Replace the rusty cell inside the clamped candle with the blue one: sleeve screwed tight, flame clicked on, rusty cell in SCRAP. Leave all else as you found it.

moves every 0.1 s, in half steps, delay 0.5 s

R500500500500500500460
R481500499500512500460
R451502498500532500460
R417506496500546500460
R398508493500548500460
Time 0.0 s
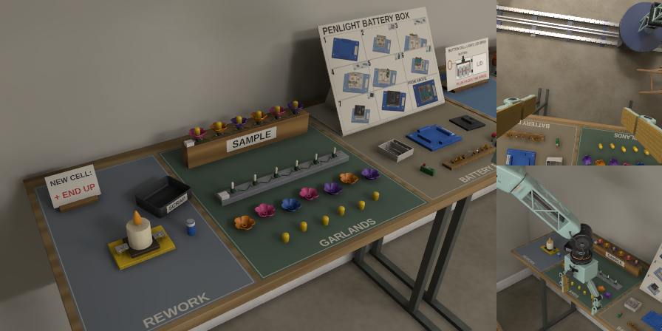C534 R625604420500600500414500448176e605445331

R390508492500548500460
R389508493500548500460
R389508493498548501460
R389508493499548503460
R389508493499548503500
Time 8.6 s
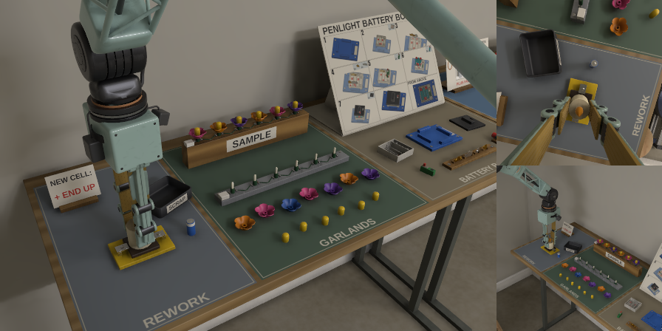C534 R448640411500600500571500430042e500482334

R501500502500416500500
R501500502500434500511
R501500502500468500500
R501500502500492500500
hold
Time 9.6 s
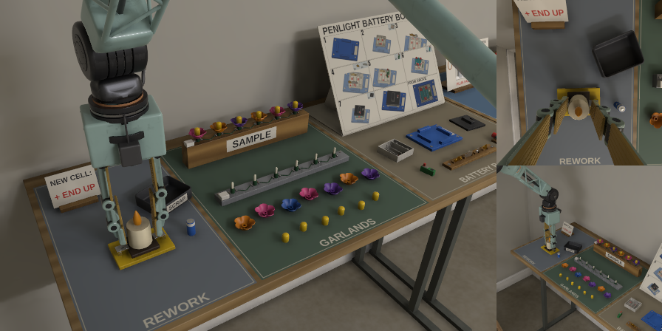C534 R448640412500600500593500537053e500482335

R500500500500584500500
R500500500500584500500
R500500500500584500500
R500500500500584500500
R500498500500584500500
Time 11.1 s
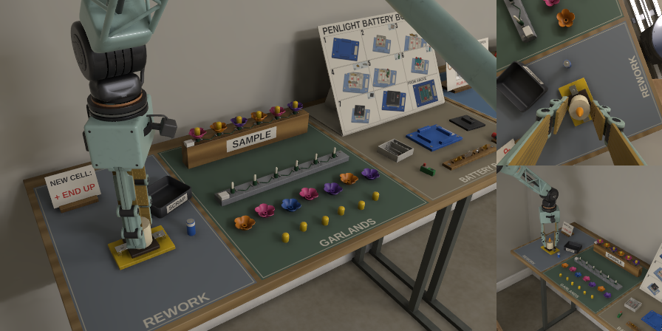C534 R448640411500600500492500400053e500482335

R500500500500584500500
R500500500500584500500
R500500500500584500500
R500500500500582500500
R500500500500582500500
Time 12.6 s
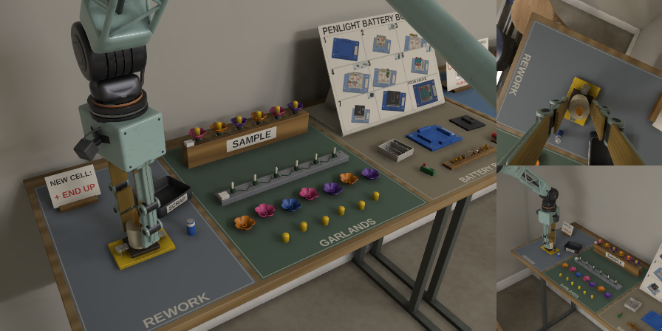C534 R448640411500600500432500573053e500482335

hold
hold
hold
hold
hold
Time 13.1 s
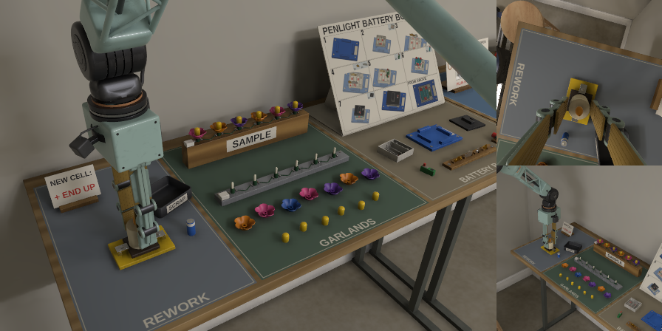C534 R448640411500600500439500579053e499482335

R500500500500466500500
R500500500500432500500
R500500500500416500500
R500500500500416500500
R500500500500416500500
R502500499500416500500
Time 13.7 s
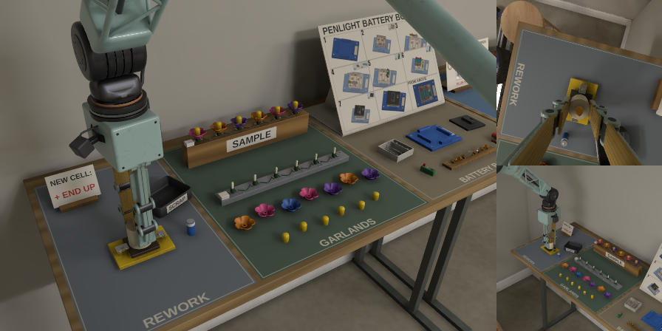C534 R448640411500600500437500578042e499482335

R502500499500416500500
R502500499500416500500
R502500499500416500500
R502500499500416500500
R502500499500416500500
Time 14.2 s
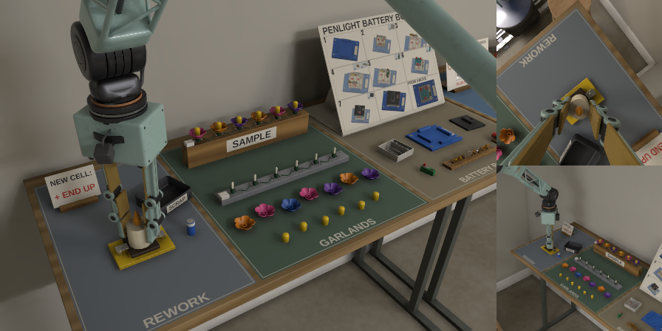C534 R448640411500600500401500513042e499482335

R502500499500416500500
R502500499500416500500
R502500499500416500500
R502500499500416500500
R503500501500416500500
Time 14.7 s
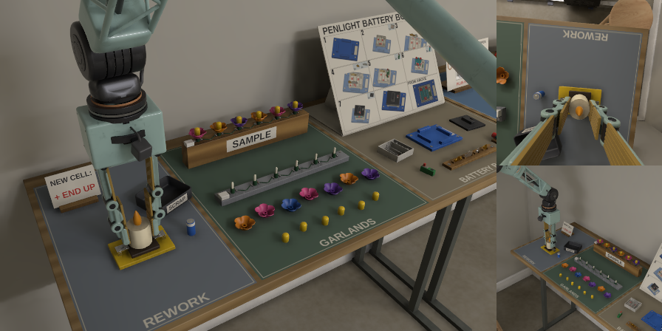C534 R448640411500600500420500440042e499482334

R503500501500416500500
R503500501500416500500
R503500501500416500500
R503500501499416498500
R503500501499416498500
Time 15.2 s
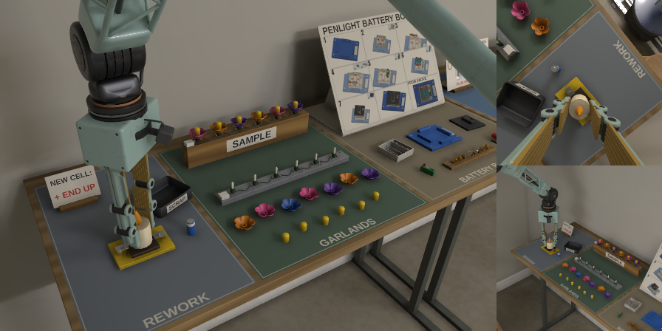C534 R448640411500600500478500403042e499482334

R503500501500416500500
R503500501499416498500
R501500502499416498500
R501500502500418500500
R501500502500416500500
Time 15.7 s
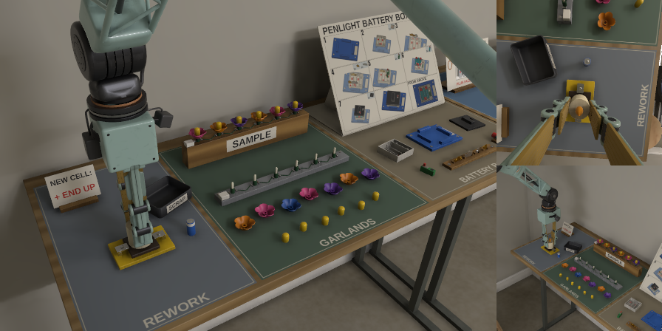C534 R448640411500600500559500419042e500481334

R501500502499416498500
R501500502500416500500
R501500502500432500511
R501500502502464499500
hold
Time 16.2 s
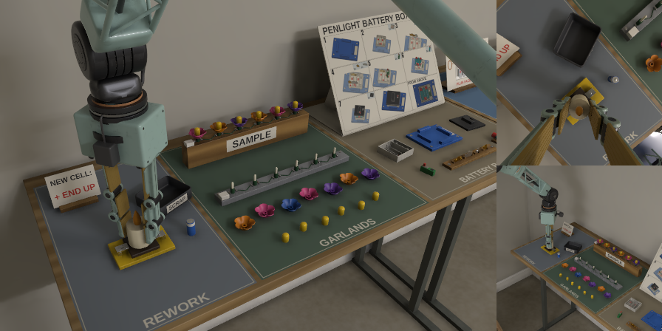C534 R448640411499600500597501475042e500481334

R500500500500500500500
R500500500500516500500
R500500500500548500500
R500498500500574500500
R500500500500584500500
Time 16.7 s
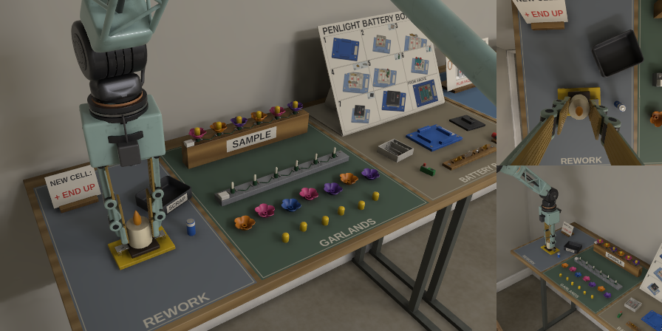C534 R448640411500600500593500537048e500481334

R500500500500586500500
R500500500500584500500
R500500500500584500500
R500500500500584500500
R500500500500584500500
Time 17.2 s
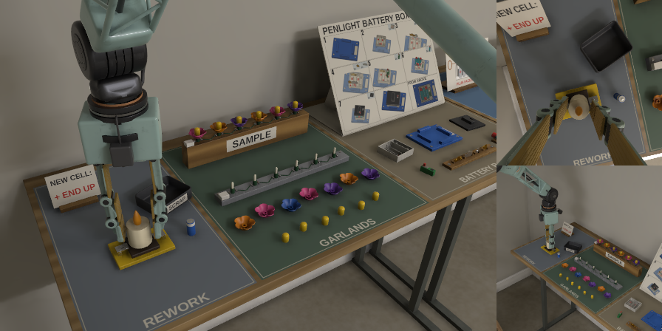C534 R448639411500600500600500508053e500481334

R500500500500584500500
R500500500500584500500
R500500500500584500500
R500500500500584500500
R500500500500584500500
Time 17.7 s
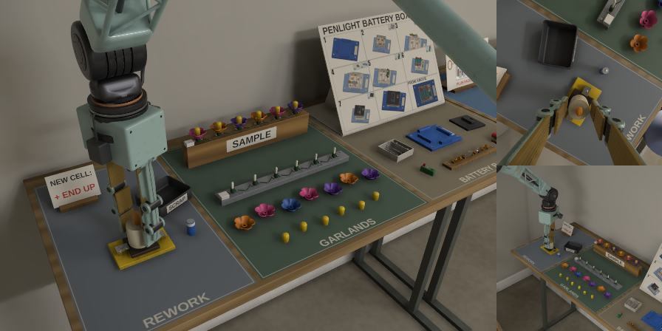C534 R448640411500600500576500435053e500481334

R500500500500582500500
R500500500500584500500
R500500500500584500500
R500500500500584500500
R500500500500584500500
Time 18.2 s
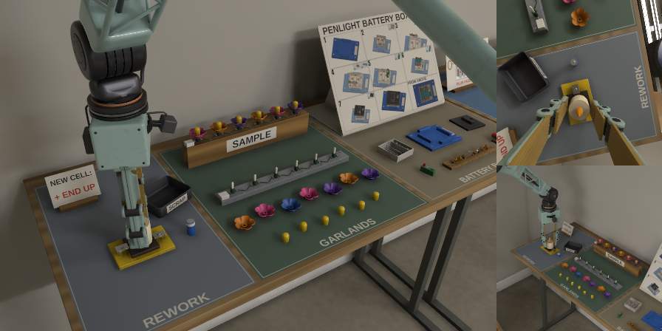C534 R448640411500600500501500400053e500481334

R500500500500584500500
R500500500500584500500
R500500500500584500500
R500500500500584500500
R500500500500584500500
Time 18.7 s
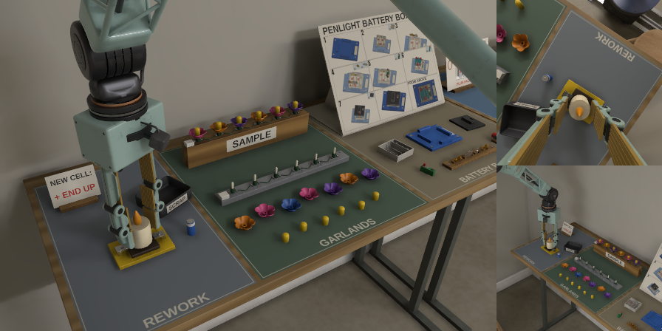C534 R448640411500600500431500427053e500482334

R500500500500584500500
R500500500500584500500
R500500500500584500500
R500500500500582500500
R500500500500582500500
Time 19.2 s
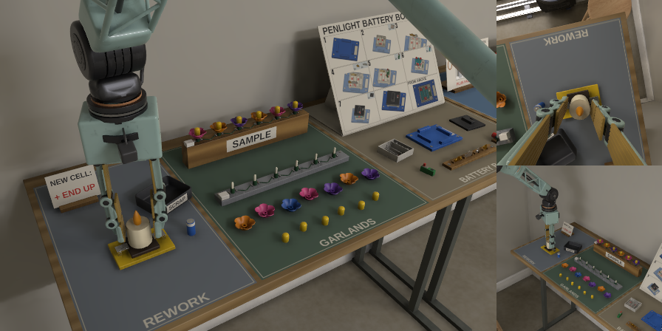C534 R448640411500600500400500496053e499482334

R500500500500556500500
R500500500500524500500
hold
R500500500500498500477
hold
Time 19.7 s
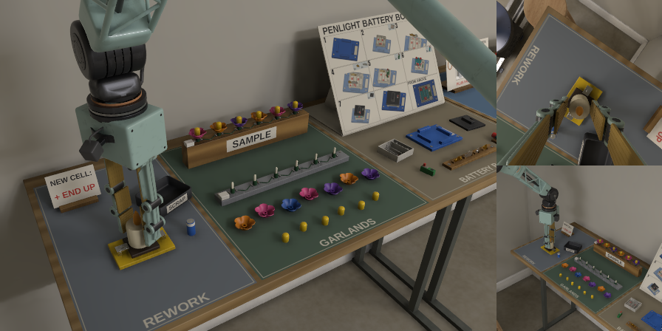C534 R448640411500600500421500561053e499482334

hold
hold
hold
hold
hold
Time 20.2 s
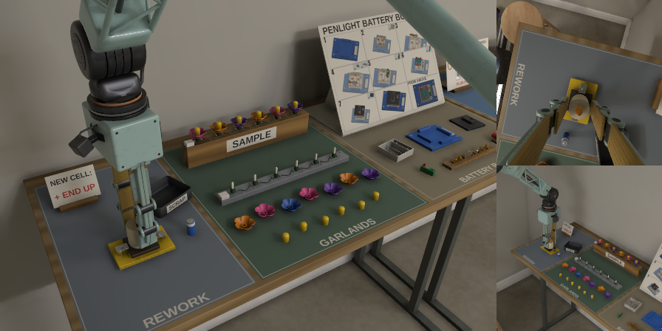C534 R448640411500600500439500579053e500482335

hold
R500500500500466500500
R500500500500432500500
R500500500500416500500
R500500500500416500500
R500500500500416500500
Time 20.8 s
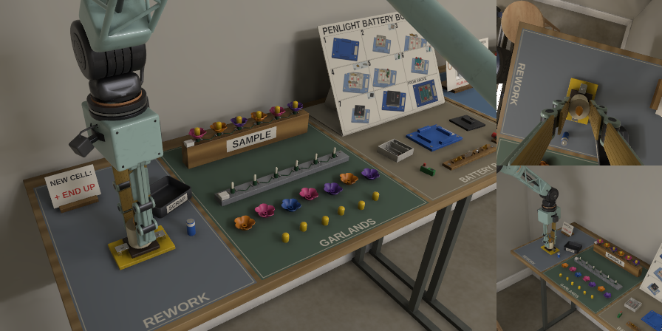C534 R448640411500600500439500579042e499482335

R502500499500416500500
R502500499500416500500
R502500499500416500500
R502500499500416500500
R502500499500416500500
